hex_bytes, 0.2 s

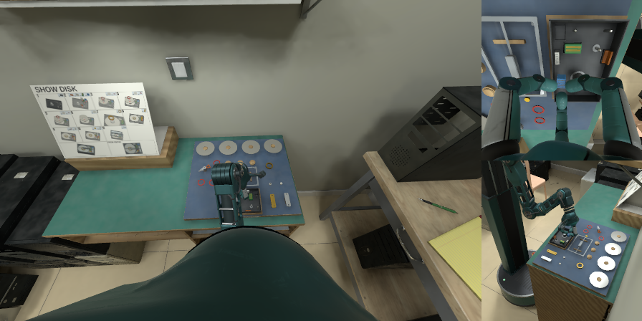R -13 655 321, 0 100 0, -45 0 -89, 14, tips 0 -17 137, 13 8 137, -11 6 135. Base. Head 7 54. Camera 1576, 0 81 59, 100 0 0

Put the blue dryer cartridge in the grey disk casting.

95A72C802800800800EEE800800800800800800800800800800800800800800
